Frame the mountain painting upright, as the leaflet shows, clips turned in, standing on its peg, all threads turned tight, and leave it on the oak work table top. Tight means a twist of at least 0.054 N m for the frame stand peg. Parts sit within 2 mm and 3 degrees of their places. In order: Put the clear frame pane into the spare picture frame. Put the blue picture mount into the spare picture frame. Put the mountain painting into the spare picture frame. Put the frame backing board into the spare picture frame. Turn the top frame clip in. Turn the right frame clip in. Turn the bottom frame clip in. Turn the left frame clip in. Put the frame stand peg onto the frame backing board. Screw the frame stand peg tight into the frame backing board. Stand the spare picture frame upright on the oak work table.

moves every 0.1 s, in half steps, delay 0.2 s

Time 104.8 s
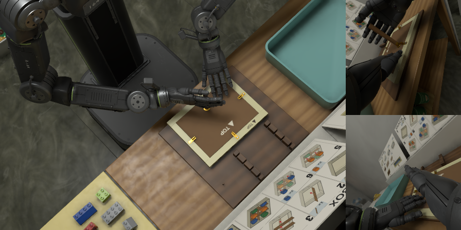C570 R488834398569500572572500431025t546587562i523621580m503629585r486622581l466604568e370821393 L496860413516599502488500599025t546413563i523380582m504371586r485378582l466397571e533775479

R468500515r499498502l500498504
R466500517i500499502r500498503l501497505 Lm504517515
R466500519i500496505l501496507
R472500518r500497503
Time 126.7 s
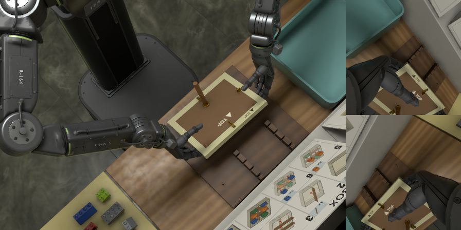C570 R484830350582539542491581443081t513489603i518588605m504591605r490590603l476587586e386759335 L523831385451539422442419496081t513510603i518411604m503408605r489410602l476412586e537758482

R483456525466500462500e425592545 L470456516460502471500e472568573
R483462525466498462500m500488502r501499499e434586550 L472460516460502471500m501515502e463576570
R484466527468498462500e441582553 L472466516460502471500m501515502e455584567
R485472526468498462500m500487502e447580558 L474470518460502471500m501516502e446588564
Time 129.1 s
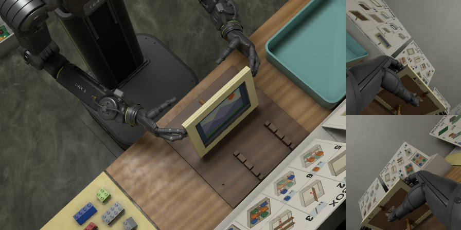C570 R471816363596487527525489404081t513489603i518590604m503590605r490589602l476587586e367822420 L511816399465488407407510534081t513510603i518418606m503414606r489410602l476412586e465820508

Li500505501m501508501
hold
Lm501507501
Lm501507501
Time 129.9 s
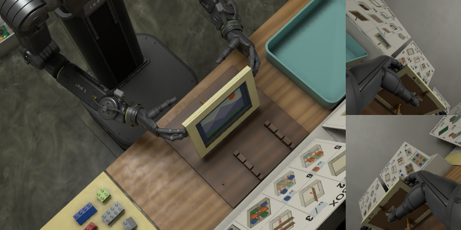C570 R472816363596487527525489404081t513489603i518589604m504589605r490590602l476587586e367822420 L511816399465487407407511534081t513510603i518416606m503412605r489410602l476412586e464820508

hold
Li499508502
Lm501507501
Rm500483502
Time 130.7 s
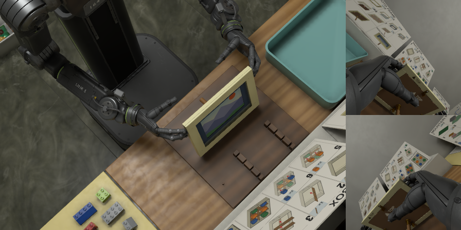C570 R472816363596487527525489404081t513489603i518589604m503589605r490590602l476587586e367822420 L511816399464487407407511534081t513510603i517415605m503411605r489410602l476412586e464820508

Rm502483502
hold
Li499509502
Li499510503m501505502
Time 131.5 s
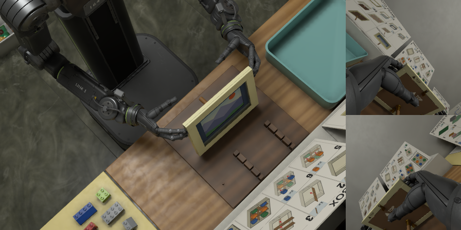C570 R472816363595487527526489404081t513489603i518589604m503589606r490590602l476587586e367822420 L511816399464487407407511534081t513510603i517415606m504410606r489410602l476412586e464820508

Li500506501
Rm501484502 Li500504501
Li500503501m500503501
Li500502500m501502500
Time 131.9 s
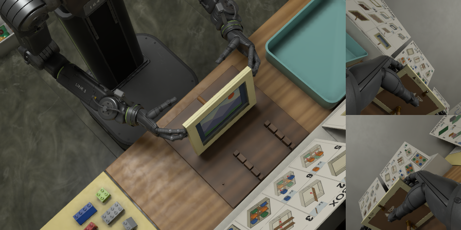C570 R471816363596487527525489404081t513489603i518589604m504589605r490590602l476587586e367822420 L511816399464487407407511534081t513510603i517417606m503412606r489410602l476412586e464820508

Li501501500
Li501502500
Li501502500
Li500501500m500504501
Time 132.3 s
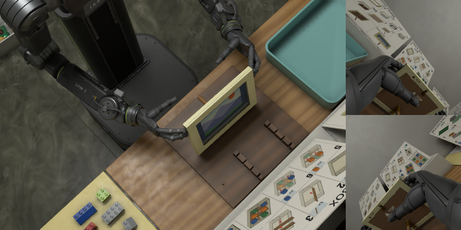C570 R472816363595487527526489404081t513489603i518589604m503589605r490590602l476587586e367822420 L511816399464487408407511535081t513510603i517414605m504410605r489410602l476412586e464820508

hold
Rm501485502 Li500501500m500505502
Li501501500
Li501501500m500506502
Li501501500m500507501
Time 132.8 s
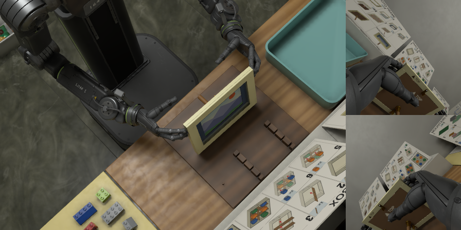C570 R472816363595487527526489404081t513489603i518589604m503589605r490590602l476587586e367822420 L511816399464487408407511535081t513510603i517413605m503409605r489410602l476412586e464820508

hold
Li501500500m500508501
hold
Lm501509502
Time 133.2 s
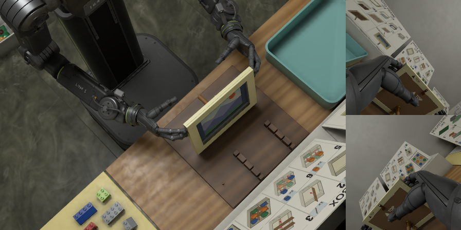C570 R472816363595487527526489404081t513489603i518589604m503589605r490590602l476587586e367822420 L511816399464487408407511535081t513510603i517412605m503408605r489410602l476412586e464820508

Rm501486502
hold
Lm501510502
Li501500500
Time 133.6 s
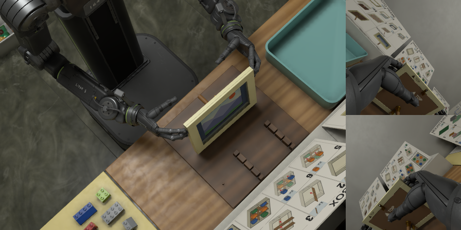C570 R472816363595487527526489404081t513489603i518589604m503589605r490590602l476587586e367822420 L511816399464487408407511535081t513510603i518411604m503408605r490410602l476412586e464820508

Lm500511502
hold
Lm500512502
hold
hold
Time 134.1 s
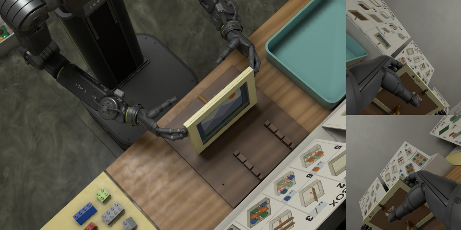C570 R472816363595487527526489404081t513489603i518589604m503589605r490590602l476587586e367822420 L511816399464487408407511535081t513510603i518411604m503408605r490410602l476412586e464820508

Lm500513502
hold
hold
Rm501486501 Lm501514503
hold
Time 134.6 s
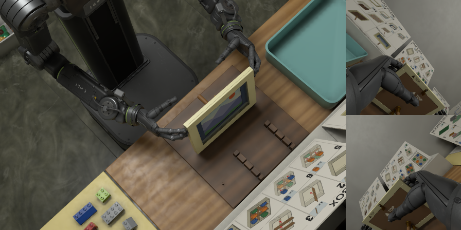C570 R472816363595487527526489404081t513489603i518589604m503589605r490590602l476587586e367822420 L511816399464487407407511535081t513510603i518411604m503409605r490410602l476412586e464820508

hold
Rm501487502 Li501499500m501514502
Lm501515502
hold
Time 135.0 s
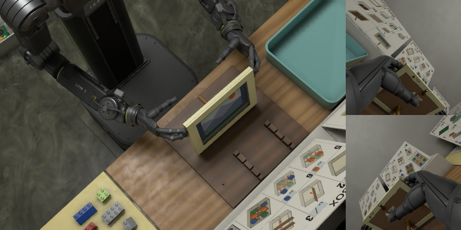C570 R472816363595487527526489404081t513489603i518589604m503589605r490590602l476587586e367822420 L511816399464487407407511535081t513510603i518412604m503409605r490410602l476412586e464820508

Li500500499
Li499500500
Lm501516501
hold
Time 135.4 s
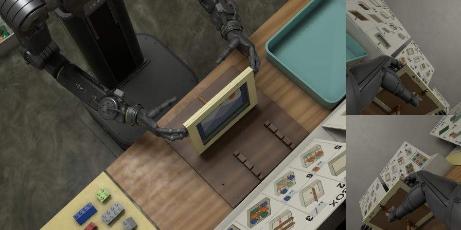C570 R472816363595487527526489404081t513489603i518589604m503590605r490590602l476587586e367822420 L511816399464488407407511535081t513510603i519411604m503409605r490410602l476412586e464820508

hold
hold
hold
Lm501514502
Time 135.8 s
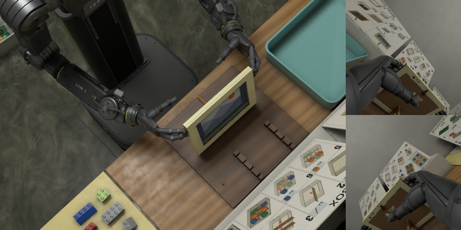C570 R472816363595487527526489404081t513489603i518589604m503590605r490590602l476587586e367822420 L511816399464488407407511534081t513510603i518410604m503411605r490410602l476412586e464820508

hold
hold
hold
hold
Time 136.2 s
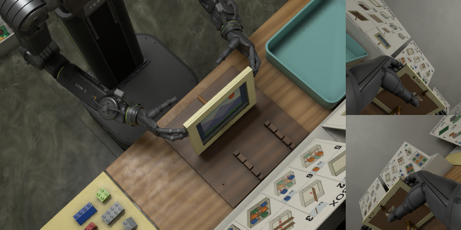C570 R472816363595487527526489404081t513489603i518589604m503590605r490590602l476587586e367822420 L511816399464488407407511534081t513510603i518410604m503411605r490410602l476412586e464820508

hold
hold
hold
hold
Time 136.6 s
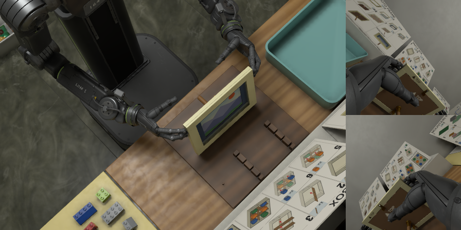C570 R472816363595487527526489404081t513489603i518589604m503590605r490590602l476587586e367822420 L511816399464488407407511534081t513510603i518410604m503411605r490410602l476412586e464820508

hold
hold
hold
Rm502485502 Lm501514503
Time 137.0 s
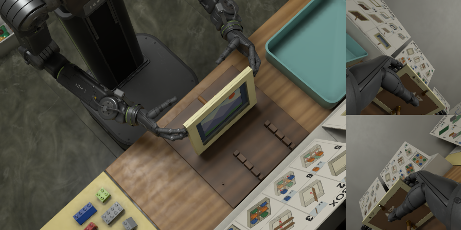C570 R472816363595487527526489404081t513489603i518589604m503590605r490590602l476587586e367822420 L511816399464488407407511534081t513510603i518410604m503411605r490410602l476412586e464820508

hold
hold
Lm501515502
Rm500485502
hold
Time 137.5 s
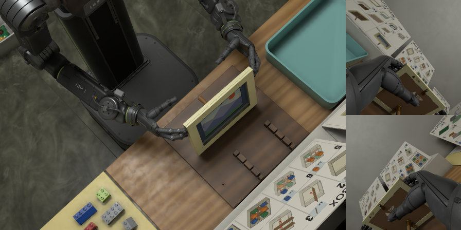C570 R472816363595487527526489404081t513489603i518589604m504590605r490590602l476587586e367822420 L511816399464488407407511534081t513510603i518410604m503409606r490410602l476412586e464820508

Lm501516502
hold
hold
Lm501516501
hold
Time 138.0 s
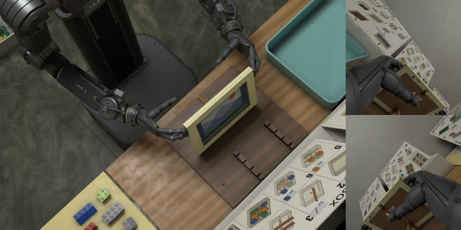C570 R472816363595487527526489404081t513489603i518589604m504590605r490590602l476587586e367822420 L511816399464488407407511534081t513510603i518410604m503409606r490410602l476412586e464820508

Lm501516501
hold
hold
hold
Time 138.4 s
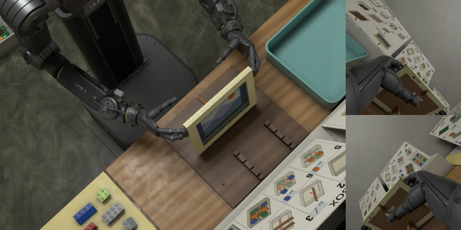C570 R472816363595487527526489404081t513489603i518589604m504590605r490590602l476587586e367822420 L511816399464488407407511534081t513510603i518410604m503411605r490410602l476412586e464820508

hold
Lm501514502
Rm500485502
hold
Lm501514502
Lm501514502
hold
Lm501514502
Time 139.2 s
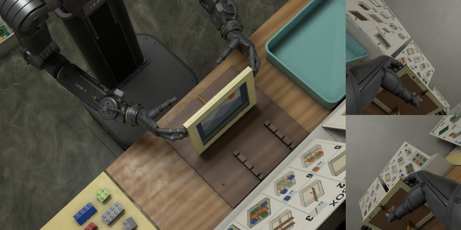C570 R472816363595487527526489404081t513489603i518589604m503590605r490590602l476587586e367822420 L511816399464488407407511534081t513510603i518410604m503411605r490410602l476412586e464820508

Rm502485502
hold
hold
Rm501484502
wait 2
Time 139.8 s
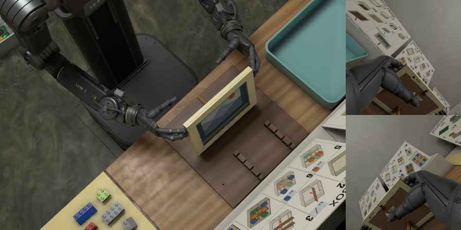C570 R472816363595487527526489404081t513489603i518589604m503590605r490590602l476587586e367822420 L511816399464488407407511534081t513510603i518410604m503410605r490410602l476412586e464820508

hold
hold
hold
hold
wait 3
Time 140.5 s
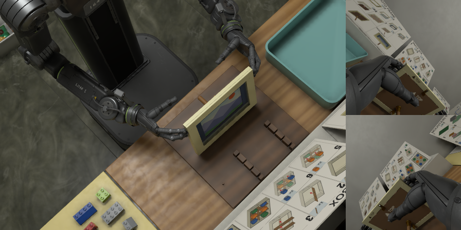C570 R472816363595487527526489404081t513489603i518589604m503590605r490590602l476587586e367822420 L511816399464488407407511534081t513510603i518410604m503410605r490410602l476412586e464820508

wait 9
Rm502484501
hold
hold
Rm501485502 Lm501515501
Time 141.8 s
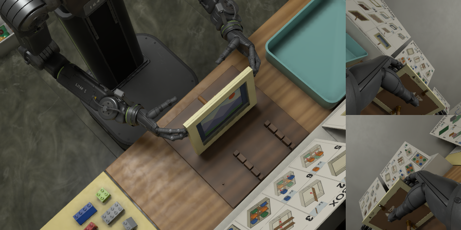C570 R472816363595487527526489404081t513489603i518589604m503590605r490590602l476587586e367822420 L511816399464488407407511534081t513510603i518410604m503410605r490410602l476412586e464820508

hold
Rm500486502
Rm500486502
hold
Lm501515502
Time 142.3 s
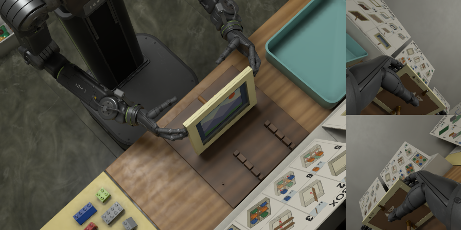C570 R472816363595487527526489404081t513489603i518589604m504589605r490590602l476587586e367822420 L511816399464488407407511534081t513510603i518410604m503410605r490410602l476412586e464820508

hold
Rm500486502
hold
hold
Lm501514503
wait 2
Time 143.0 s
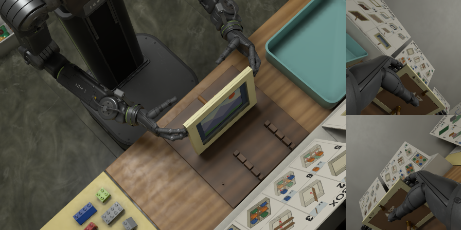C570 R472816363595487527526489404081t513489603i518589604m503590605r490590602l476587586e367822420 L511816399464488407407511534081t513510603i518410604m503411605r490410602l476412586e464820508

hold
Lm501516502
hold
Rm502486502 Lm501517502
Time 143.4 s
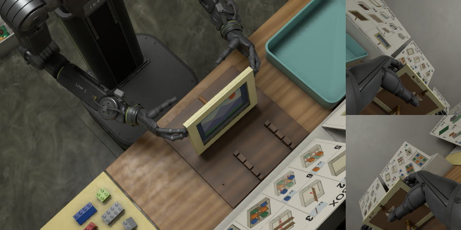C570 R472816363595487527526489404081t513489603i518589604m503590605r490590602l476587586e367822420 L511816399464488407407511534081t513510603i518410604m503409605r490410602l476412586e464820508

hold
Rm502486503
hold
R501496506 L491496491
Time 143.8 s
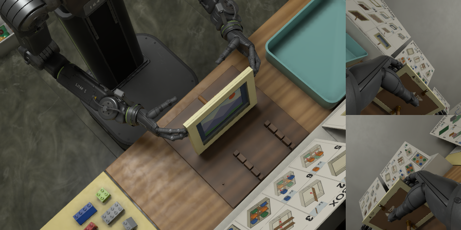C570 R472816363595487527526489404081t513489603i518589604m503590605r490590602l476587586e367822420 L511816399464488407407511534081t513510603i518410604m503409605r490410602l476412586e464820508

R497496505500498498500 L488496488498508500500
R486496504500500498500m501484502e483496496 L483496480498510500500m502517501
R474496502498504498500e474492500 L476494471498514500500
R459494498498508500500e465488507 L468492458498518500500
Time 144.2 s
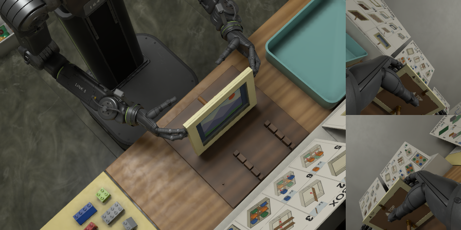C570 R471816363595487527525489404081t513489603i518589604m504591606r490590602l476587586e367822420 L511816398464487408407511535081t513510603i518410604m503410605r490410602l476412586e465820508

R445492496498512500500m501484501e462486517 L460492445498522500500
R432492491498516500500e459482528 L450492430498526500500m500514501
R422492489496518499500m500484501e461478540 L444490419498530500500
R415492488496522499500 L437490408498532500500m500514502e569500442
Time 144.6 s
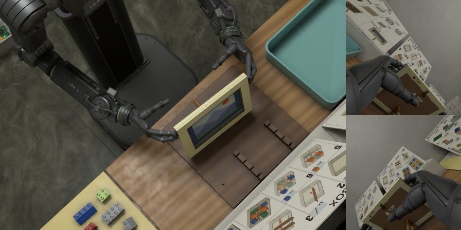C570 R465816361597488520519489402081t513489603i518589604m504591606r490590602l476587586e362820423 L508816393458487410409510540081t513510603i518410604m505412605r490410602l476412586e468821505

R413494486496524499500 L434492402500534500500m500515502e571498432
R415496486496524499500 L431496399500534500500m500515502e564498420
R417498483496524499500 L429498397500534502500
R421500483498524500500m502487502 L427498395500534502500
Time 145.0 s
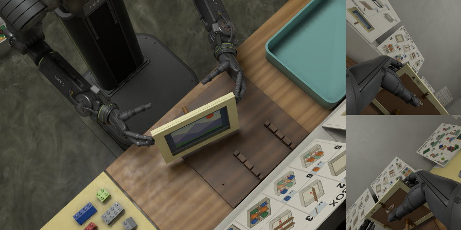C570 R450815358599489506505487401081t513489603i518589604m503588605r490590602l476587586e356816432 L499815379446485417416510553081t513510603i518410604m504410605r490410602l476412586e477822496

R425500482498524500500m502489502e497480539 L423500394500534502500i500501500
R431502481498522500500e494484527 L425500399500532500500e536480396
R441502482496520499500m501490502e495488519 L428500407500530500500e535476400
R452504487496516499500m501491502e498492512 L439502422500526500500m500516503e532474411
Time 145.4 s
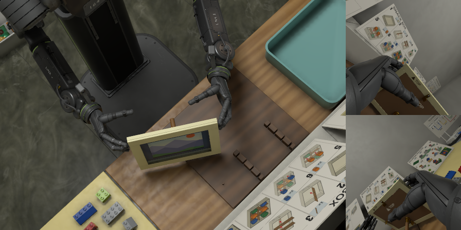C570 R436816354599490490489486402081t513489603i518589604m503586605r490590602l476587586e357812442 L489815362433484427426509566081t513510603i518410604m503410605r489410602l476412586e483821481

R464504489496514501500e501496508 L447504437500522500500i500501501e519476423
R477508491498510500500m501492502e500498502 L457508453500518500500
R487512494 L467512468500514500500i500502501
R496522499498500498500m501492502 L475522483498510498500m501517502
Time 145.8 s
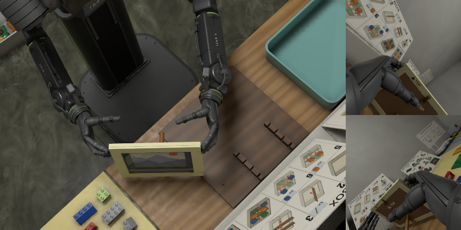C570 R425817350597490478476485404081t513489603i518589604m503587605r490590602l476587586e357810447 L479816349424484437435508576081t513510603i518410604m503410605r489409602l476412586e487818466

R501532504496498499500e500510486 L483532494496506499500
R505534505m502492502e498510484 L486534502
R507528507494496501500e493508481 L488528504496504501500
R509520507494496501500e494506483 L489520508494504501500m501517501
